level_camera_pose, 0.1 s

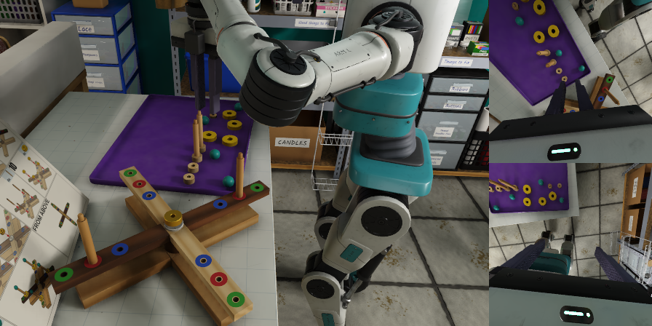R 162 221 1121, 0 100 0, 30 0 96, 128. L -66 371 740, 1 100 0, 87 -1 -50, 24. Base. Camera 568, 2 57 82, 100 -3 0
R541555530500600500530500596128 L484593435501600500587499450024 B500500500

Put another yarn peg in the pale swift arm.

L478596447500600500593500463024
